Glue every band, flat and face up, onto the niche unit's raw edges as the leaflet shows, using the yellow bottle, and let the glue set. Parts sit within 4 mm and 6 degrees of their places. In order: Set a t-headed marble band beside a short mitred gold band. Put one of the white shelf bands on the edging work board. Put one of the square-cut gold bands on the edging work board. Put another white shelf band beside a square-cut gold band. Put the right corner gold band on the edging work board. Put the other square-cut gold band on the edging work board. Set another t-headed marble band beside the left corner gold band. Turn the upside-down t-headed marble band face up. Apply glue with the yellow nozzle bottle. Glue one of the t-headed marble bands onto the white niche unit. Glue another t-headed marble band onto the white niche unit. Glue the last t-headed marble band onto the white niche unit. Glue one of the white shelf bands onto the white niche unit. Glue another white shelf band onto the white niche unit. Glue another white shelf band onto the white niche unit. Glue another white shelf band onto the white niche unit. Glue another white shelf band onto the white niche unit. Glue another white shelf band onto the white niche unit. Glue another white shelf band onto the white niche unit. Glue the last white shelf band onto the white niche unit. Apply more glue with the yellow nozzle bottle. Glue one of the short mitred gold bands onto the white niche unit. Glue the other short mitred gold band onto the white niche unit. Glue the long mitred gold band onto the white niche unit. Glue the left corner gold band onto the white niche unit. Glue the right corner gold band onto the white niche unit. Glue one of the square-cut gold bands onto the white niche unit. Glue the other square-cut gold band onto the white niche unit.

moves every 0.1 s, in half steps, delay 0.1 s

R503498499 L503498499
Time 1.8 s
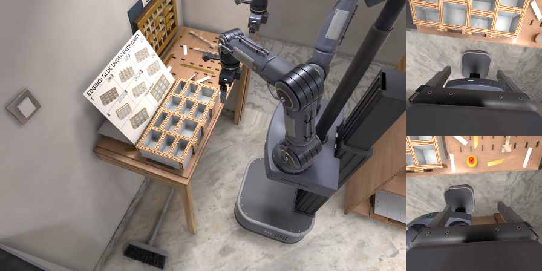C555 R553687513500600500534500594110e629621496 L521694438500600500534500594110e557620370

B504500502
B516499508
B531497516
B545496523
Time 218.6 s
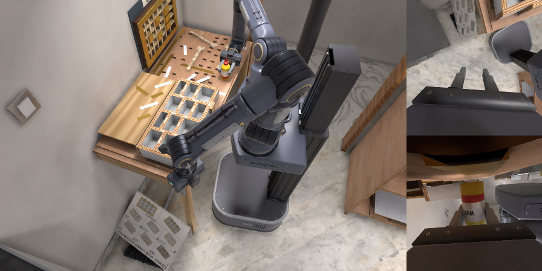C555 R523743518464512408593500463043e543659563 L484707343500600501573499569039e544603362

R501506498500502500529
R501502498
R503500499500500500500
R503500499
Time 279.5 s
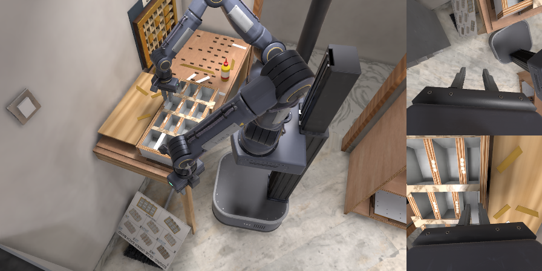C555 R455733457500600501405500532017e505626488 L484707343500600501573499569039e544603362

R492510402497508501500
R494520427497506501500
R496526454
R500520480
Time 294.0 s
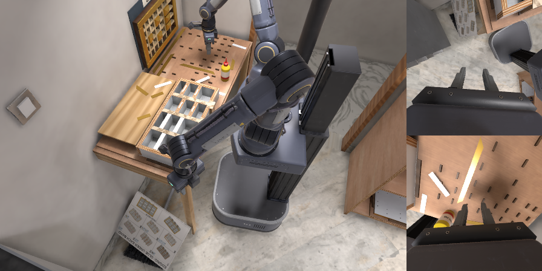C555 R507733553500600500494500600031e547612527 L484707343500600501573499569039e544603362

R584500582500526500500
R583500579501524498500
R582498581503524499500
R584498582502526501500
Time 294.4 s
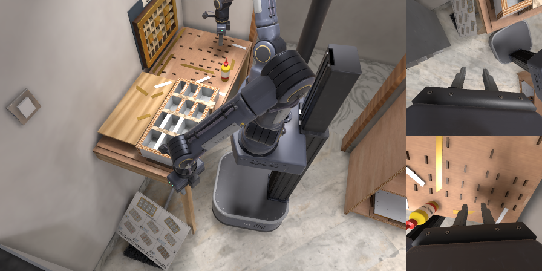C555 R522733569500600499510501599031e551613530 L484707343500600501573499569039e544603362

R586500583500526500500
R583500579500524500500
R583498579500524500500
R580504571500524500500
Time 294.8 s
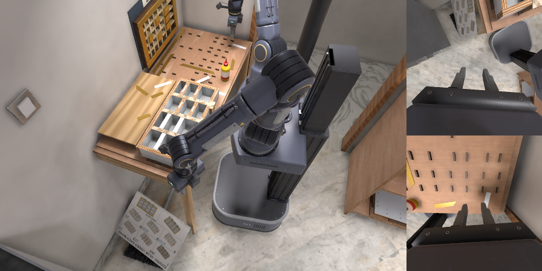C555 R542733588499600500530500595031e555617538 L484707343500600501573499569039e544603362

R553530533501524498500
R519558491501524498500
R499566478502518501500
R497558488502510501500
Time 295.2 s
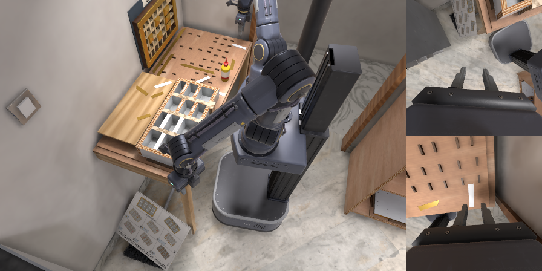C555 R551741593500600499546500589031e554623544 L484707343500600501573499569039e544603362

R499534497
R501512498
hold
hold
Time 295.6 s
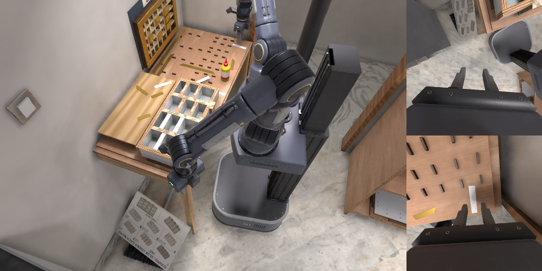C555 R550748592500600500548500587031e553625546 L484707343500600501573499569039e544603362

hold
hold
R499498497
hold
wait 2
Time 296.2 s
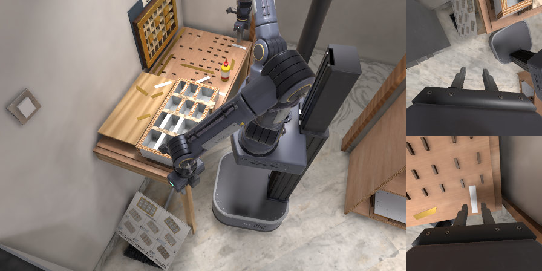C555 R550747592500600500548500588031e553625546 L484707343500600501573499569039e544603362

R502522496
R500546496
R500552496
R501540498
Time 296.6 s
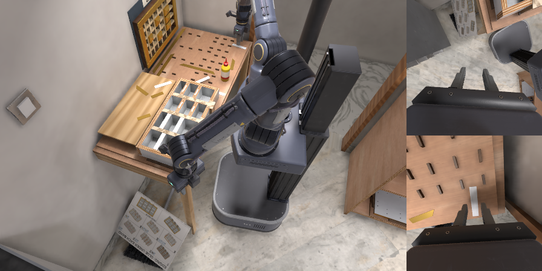C555 R550754591500600500548500587031e552628548 L484707343500600501573499569039e544603362

R501526498
R503514499
R501506498
hold
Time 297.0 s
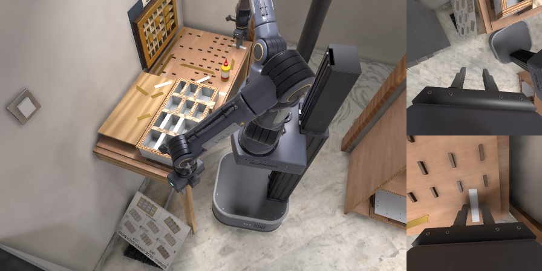C555 R550759591500600500548500588031e552633552 L484707343500600501573499569039e544603362

R500500500500500500482
hold
hold
hold
hold
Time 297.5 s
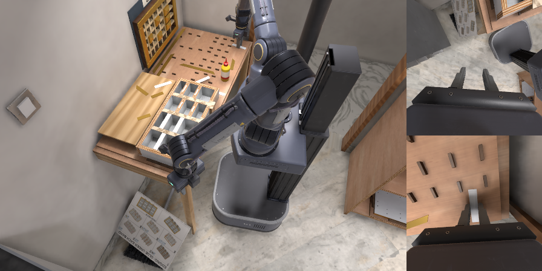C555 R550759592500600500548500587017e551633552 L484707343500600501573499569039e544603362

hold
R501500498500498500495
hold
R501500498500500500500
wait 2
R503480499
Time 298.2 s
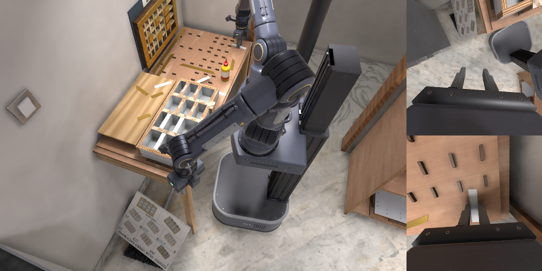C555 R550759591500600500548500588017e551633552 L484707343500600501573499569039e544603362

R501456498
R499428497500504500500
R492412494500508500500
R470406484500516500500
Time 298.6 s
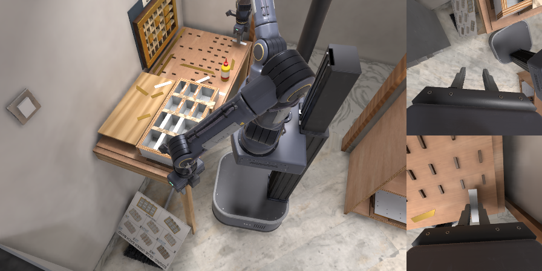C555 R549746591500600500551500586017e553624545 L484707343500600500573499569039e544603362

R446418473500524500500
R422446463500528500500e474466451
R408470456500528500500
R402490454498526499500
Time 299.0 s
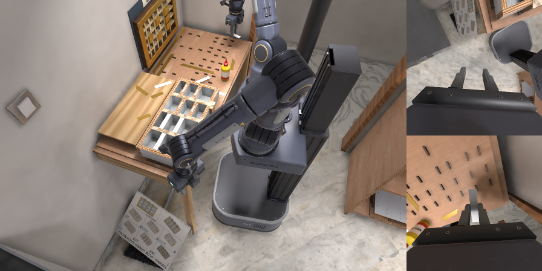C555 R536734585500600501564500577017e551617536 L484707343500600501573499569039e544603362

R402498454500526500500
R398500449499528502500
R404498446499528502500
R411498434499528502500
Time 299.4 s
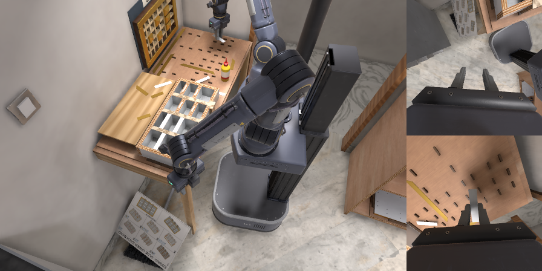C555 R515733576500600500578500563017e542616531 L484707343500600501573499569039e544603362

R421498423500528500500
R437498410500528500500
R448498402499528502500
R460500399499528502500
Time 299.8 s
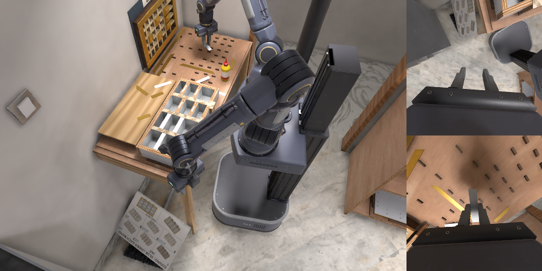C555 R498733556500600500590500544017e533614520 L484707343500600501573499569039e544603362

R468500396500526500500
R470500392500528500500
R471498395500528500500
R470498392499528502500
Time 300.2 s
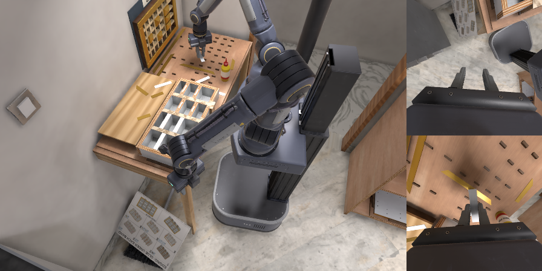C555 R492733537500600500596500528017e530612511 L484707343500600501573499569039e544603362

R471498395499526502500
R470500392498528499500
R470500392498528499500
R470500392500528500500
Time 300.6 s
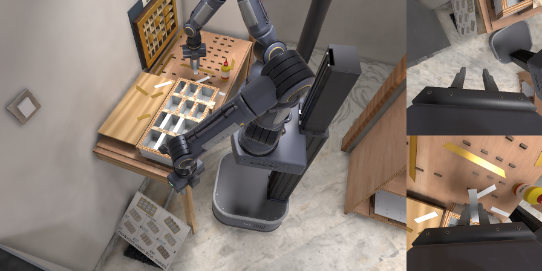C555 R484733511500600500600500506017e525610493 L484707343500600501573499569039e544603362

R470498392499528502500
R469498394497528501500
R471498395497526501500e492514415
R470500392500526500500e494518412
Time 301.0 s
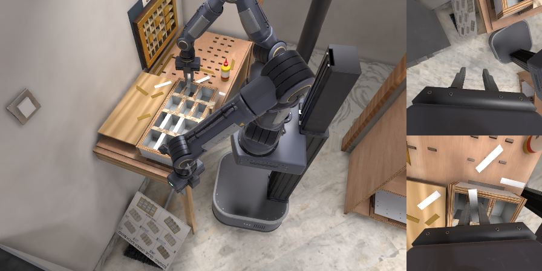C555 R477733488500600500599500485017e523612476 L484707343500600501573499569039e544603362

R470500396500526500500e497520420
R471506399499526502500
R475512410499524502500
R481522434497518501500
